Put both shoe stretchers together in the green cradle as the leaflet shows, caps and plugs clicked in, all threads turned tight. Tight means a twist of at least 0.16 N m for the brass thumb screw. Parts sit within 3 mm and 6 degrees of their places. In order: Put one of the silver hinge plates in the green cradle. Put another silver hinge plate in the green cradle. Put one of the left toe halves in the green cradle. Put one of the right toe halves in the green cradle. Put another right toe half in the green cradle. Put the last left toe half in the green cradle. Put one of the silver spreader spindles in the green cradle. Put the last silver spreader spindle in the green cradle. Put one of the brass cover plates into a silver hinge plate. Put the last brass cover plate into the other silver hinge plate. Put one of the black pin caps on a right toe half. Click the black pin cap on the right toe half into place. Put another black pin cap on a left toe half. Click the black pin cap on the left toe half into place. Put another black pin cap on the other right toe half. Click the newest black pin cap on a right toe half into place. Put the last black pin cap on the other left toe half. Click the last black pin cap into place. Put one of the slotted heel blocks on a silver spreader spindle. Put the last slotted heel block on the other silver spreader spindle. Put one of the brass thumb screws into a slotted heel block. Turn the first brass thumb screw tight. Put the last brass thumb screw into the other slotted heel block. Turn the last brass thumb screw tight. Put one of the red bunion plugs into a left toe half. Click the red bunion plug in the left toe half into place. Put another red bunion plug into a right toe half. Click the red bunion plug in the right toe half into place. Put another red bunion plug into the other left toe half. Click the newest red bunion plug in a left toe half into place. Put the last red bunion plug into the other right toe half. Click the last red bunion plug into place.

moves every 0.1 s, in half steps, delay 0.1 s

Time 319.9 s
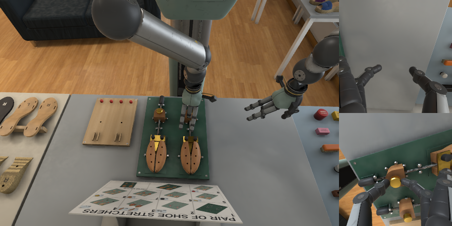C556 R518682375500600501467501406022t500479644i523595636m500519646r477599632e468560350 L596663352499600500600501497062t500541645i523398629m500461646r477398629e652556385

R498498502500598500500i500497502r500494505
R498498502500608500500t500512496r500493505
R498500502500610500500i500499500r500494504
R498500502500608500500i500498501
R498498502500608500500i500496503r500496502e484524502
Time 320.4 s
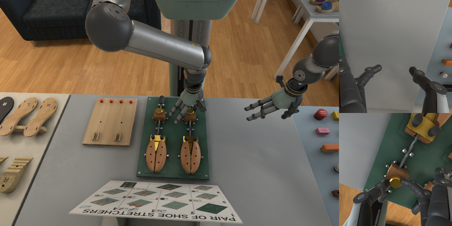C556 R518682374500600501404501472022t500479644i523589640m500519646r477589640e461569350 L596663352499600500600501497062t500541645i523398629m500461646r477398629e652556385

R498498502500608500500i500494503r500495503
R498498502500610500500i500496502r500495503
R498498502500608500500i500499500r500495502
R496498502500608500500i500498501r500497501
R496500502500608502500i500496502r500497501
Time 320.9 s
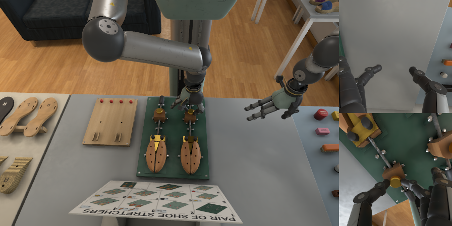C556 R518682374500600501427500568022t500479644i523584642m500519646r477582643e456577351 L596663352499600500600501497062t500541645i523398629m500461646r477398629e652556385

R498500502500608502500i500496502r500496502
R498498502500610500500e493518505
R498498502500608500500e500494498
R498498502500612500500i500498501
R498498502500610500500e502498500
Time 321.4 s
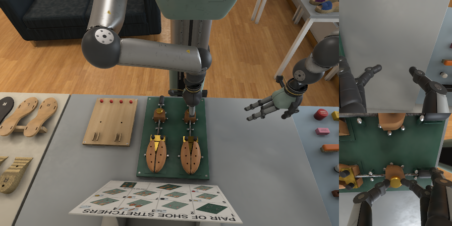C556 R518682374500600501522499598022t500479644i523580644m500519646r477578645e455581352 L596663352499600500600501497062t500541645i523398629m500461646r477398629e652556385

R498500502500608500500e504492498
R498498502500610500500e502502502
R498498502500610500500e502498500
R498498502500610500500
R498498502500606500500e500500500
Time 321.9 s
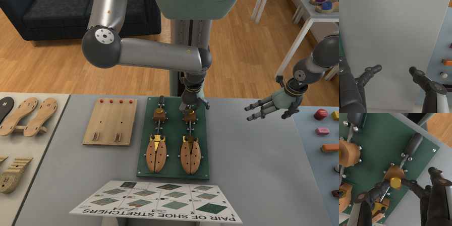C556 R518682374500600501595500530022t500479644i523579645m500519646r477578645e455581352 L596663352499600500600501497062t500541645i523398629m500461646r477398629e652557385

R498498502500610500500e502492498
R498498502500610500500
R498498502500606500500e500498500
R496498502500584500500e506488497
R498498502500562500500
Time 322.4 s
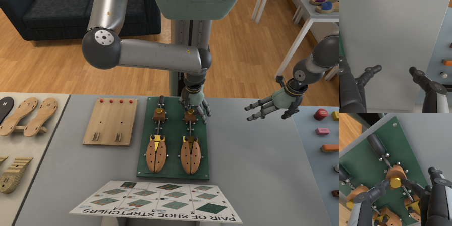C556 R518682374500600501577501436022t500479644i523579645m500519646r477578645e455579352 L596663352499600500600501497062t500541645i523398629m500461646r477398629e652556385

R498498502500532500500
hold
hold
R498498502500500500500t500509497m500486495
Rt500503499m500495499
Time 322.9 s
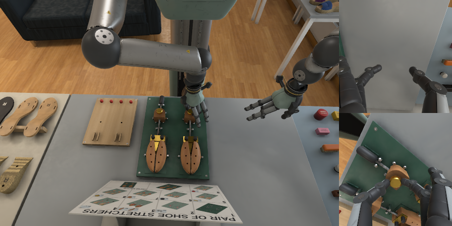C556 R518682374500600501562501422022t500479644i523579645m500519646r477578645e455580352 L596663352499600500600501497062t500541645i523398629m500461646r477398629e652556385

Rt500499500m500501500
R498498502500498500500
R498498502500484500500t500499500
R498498502498464500500t500499500m500500499
R498498502498432500500t500497500m500502500
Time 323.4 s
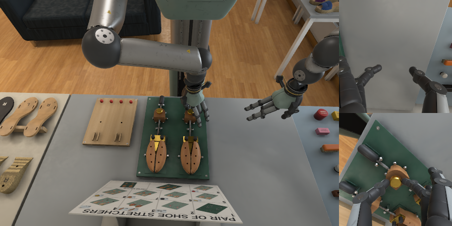C556 R518682374500600501572501431026t500477645i523579645m500521646r477578645e455580352 L596663352499600500600501497062t500541645i523398629m500461646r477398629e652556385

R498498502500404500500t500495500m500504500e513474494
R498500502500392500500m500503500
R498498500500388498500i500508496r500508496e516470496
R498498502500390500500t500499500i500514492m500501500r500514492
R498498502500392500500i500514492m500501500r500514492e520466496
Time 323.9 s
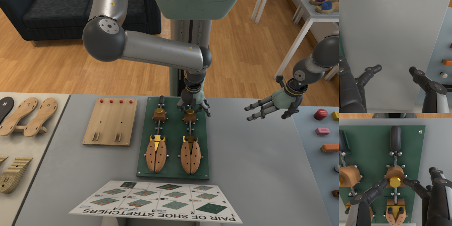C556 R518682374500600501597500523034t500473645i523585642m500525646r477584642e459572350 L596663352499600500600501497062t500541645i523398629m500461646r477398629e652556385

R498498502500390500500i500512492r500513491
R498498502500390500500i500509493r500512491
R498500502500390500500r500510493
R498500502500390500500i500504497e526464499
R498498502500390500500i500504497r500503498
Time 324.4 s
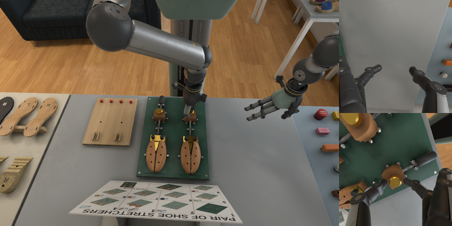C556 R518682375500600501529499596035t500473645i523597634m500525646r477602630e466563349 L596663352499600500600501497062t500541645i523398629m500461646r477398629e652556385

R500498502500390500500
R498498502500390500500i500504497e508488501 Le500498498
R498498500500388498500
R496500500500390500500e500500498
R498500502500390500500e500504498
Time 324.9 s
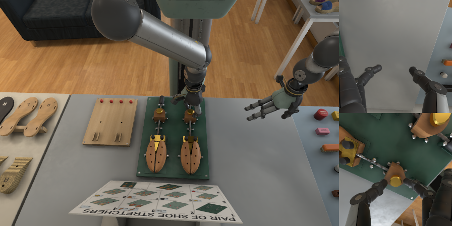C556 R517682374500600501431499573035t500473645i523602630m500525646r477602629e469559350 L596663353499600500600501497062t500541645i523398629m500461646r477398629e652556385

R499498504500390500500e494508499
R498498502498390498500
R498500502500388498500e498500498
R498498502500390500500e502498500
R498498502500390500500e498504498
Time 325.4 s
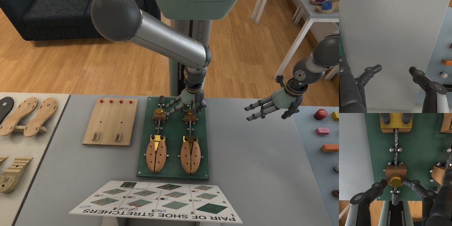C556 R518682375500600501403500476035t500473645i523602629m500525646r477602629e469559350 L596663352499600500600501497062t500541645i523398629m500461646r477398629e652557385

R498498502498390500500e500498500
R498500502498390500500
R498500502500394500500e502498500
R498498502500416500500
R496498500500440500500
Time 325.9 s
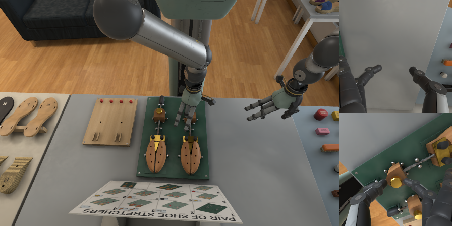C556 R518682374500600501465501406035t500473645i523602629m500525646r477602629e470558350 L596663352499600500600501497062t500541645i523398629m500461646r477398629e652556385

R498498502500468500500
hold
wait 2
R498500502t500503500m500498500
Rt500507500m500494500
R498500502t500510500m500491500
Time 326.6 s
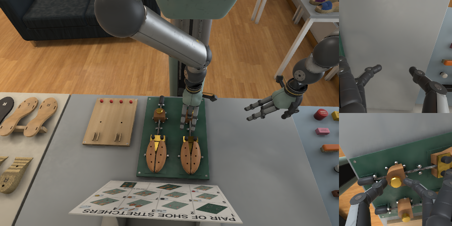C556 R518682375500600501478501402033t500474645i523602629m500525646r477602629e471557350 L596663352499600500600501497062t500541645i523398629m500461646r477398629e652556385

Rt500501500m500499500
Rt500504499i500498502m500494498r500498502
R498500502500504500500t500508497i500494505m500486495r500495504
R498500502500522500500t500511496m500482493r500494505
R498498502500546498500t500511496i500494505m500483494r500494505
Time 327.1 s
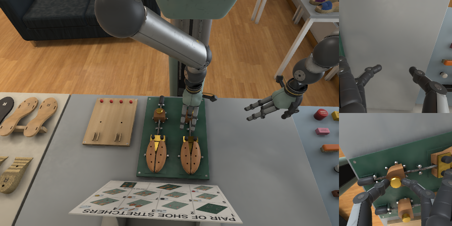C556 R518682375499600501475501403023t500479645i523599632m500520646r477599632e471558350 L596663352499600500600501497062t500541645i523398629m500461646r477398629e652556385

R498498500500576500500t500512496i500494505m500482494r500494505
R496498502500596500500i500494505r500494505
R496498502500606500500i500493505r500493505
R498500502500608500500
R498500502500608500500e480528500
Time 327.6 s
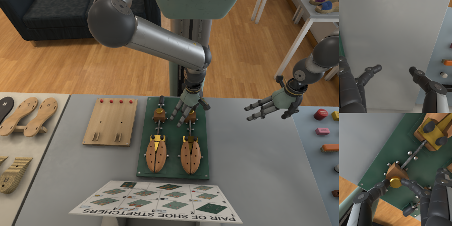C556 R518682374500600501412501452022t500479644i523591639m500519646r477591639e464566350 L596663352499600500600501497062t500541645i523398629m500461646r477398629e652556385

R498498502500610500500i500498501r500498501
R498498502500610500500i500498501r500497502
R498498502500610500500i500497501
R496500502500608500500t500512496i500497502r500497502
R498500502500610500500i500496502r500499500
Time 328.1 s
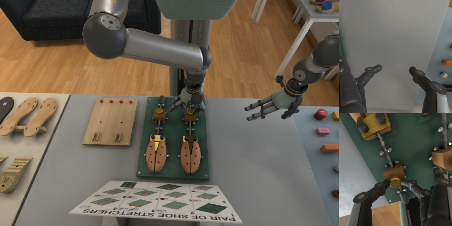C556 R518682374500600501414500551022t500479644i523586641m500519646r477587641e458574350 L596663352499600500600501497062t500541645i523398629m500461646r477398629e652557385

R498498502500610500500i500495502e491524505
R498498502500608500500i500498501
R498498502500610500500i500497501r500497502
R498498502500608500500i500496502r500495502e496508502
R498500502500612502500i500497501e504498500
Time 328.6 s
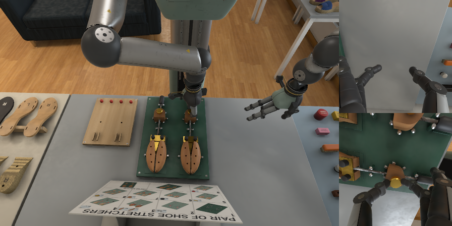C556 R518682375500600501501499600022t500479644i523581644m500519646r477585642e455580352 L596663352499600500600501497062t500541645i523398629m500461646r477398629e652557385

R498498502500610502500i500497501r500498501
R498498502500608500500r500496501e502498500
R498500500500608500500e502494498
R498498500500610500500e504496500
R498498502498610500500e502500500
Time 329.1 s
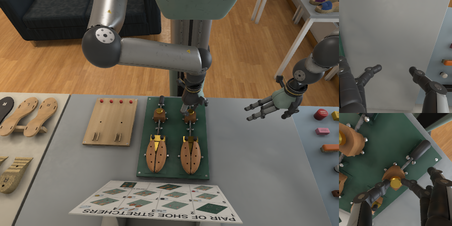C556 R518682375500600502587499549022t500479644i523577645m500519646r477577645e455580352 L596663352499600500600501497062t500541645i523398629m500461646r477398629e652557385

R498498502498608500500e498508502
R498498502500610500500e500500500
R496500502500608500500e502498500
R496500502500604500500
R496498502500586500500
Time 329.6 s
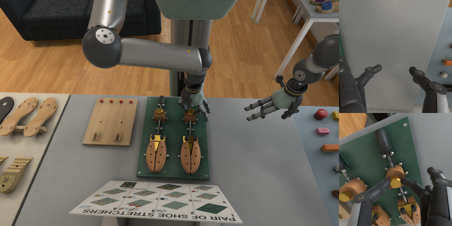C556 R518682375500600501587501450022t500479644i523577645m500519646r477577645e454582352 L596663352499600500600501497062t500541645i523398629m500461646r477398629e652557385

R496498502500560500500
R496500502500532500500
hold
R498500502
hold
